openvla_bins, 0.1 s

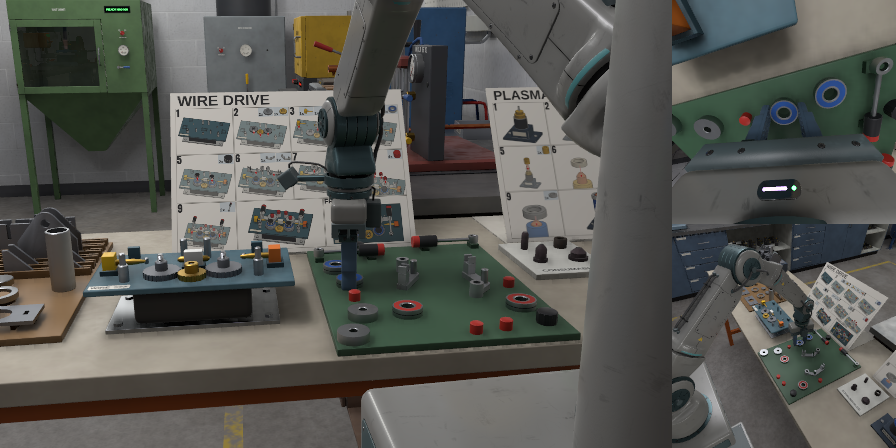R 19 76 982, 1 97 26, 4 -26 96, 38. Base. Camera 358, -1 -96 -27

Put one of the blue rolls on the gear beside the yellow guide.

126 122 125 128 128 128 69 128 128 128
